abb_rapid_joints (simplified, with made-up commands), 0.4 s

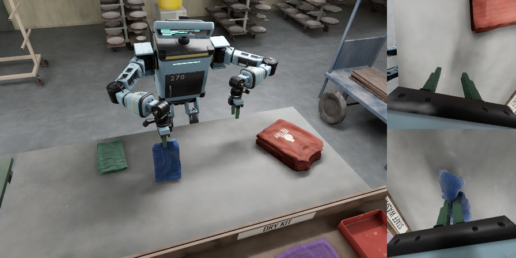R joints 102 38 -81 84 79 -87 -47, 587 -232 1011, 17 1 -99, -98 -5 -17, 7. L joints 103 57 -88 126 77 -87 -19, 418 241 993, 18 1 -98, 98 3 18, 49. Torso joints 475. Base. Camera 1590 -373 2004, -72 21 -66, 26 96 3
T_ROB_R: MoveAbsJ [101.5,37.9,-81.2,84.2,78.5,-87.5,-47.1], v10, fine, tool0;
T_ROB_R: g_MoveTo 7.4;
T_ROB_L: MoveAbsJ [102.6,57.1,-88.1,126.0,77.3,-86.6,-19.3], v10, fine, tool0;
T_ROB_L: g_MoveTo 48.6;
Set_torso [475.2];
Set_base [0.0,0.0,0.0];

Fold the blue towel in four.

T_ROB_R: MoveAbsJ [98.3,42.8,-82.0,94.7,73.5,-83.4,-40.9], v150, fine, tool0;
T_ROB_R: g_MoveTo 5.6;
Set_base [0.0,-0.1,0.0];
